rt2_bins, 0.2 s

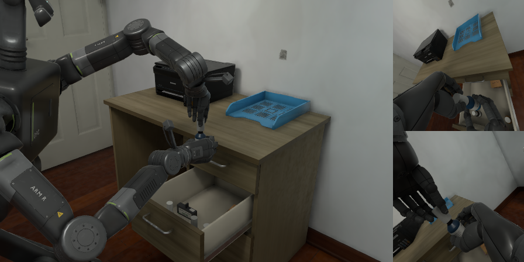R 566 135 419, 2 97 -23, 100 0 9, 31, tips 15 24 124, 21 70 125, 4 69 125, -13 67 121, -28 66 109. L 570 141 488, -3 0 -100, -24 -97 0, 17, tips 15 -29 125, 21 -60 125, 4 -62 126, -12 -54 122, -27 -56 109. Camera 527 -878 884, 2 92 -39, 100 -2 0

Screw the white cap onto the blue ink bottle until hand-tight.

0 128 128 128 128 128 128 211 128 128 128 128 128 128 128 128 128 128 128 128 128 128 128 128 128 124 129 128 126 252 128 128 128 128 128 128 128 128 128 128 128 128 128 128 128
